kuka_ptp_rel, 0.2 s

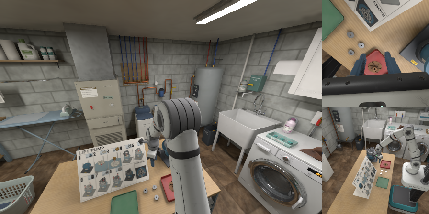R joints 0 20 118 0 42 -55, 512 2 172, 0 0 -100, 83 -56 1, 42. Torso joints 592. Base. Camera 12 120 780, 87 -29 -39, -32 -95 0

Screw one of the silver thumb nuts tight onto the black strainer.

PTP_REL {A1 -4.37, A2 0.76, A3 5.70, A4 0.66, A5 -6.56, A6 -5.14}
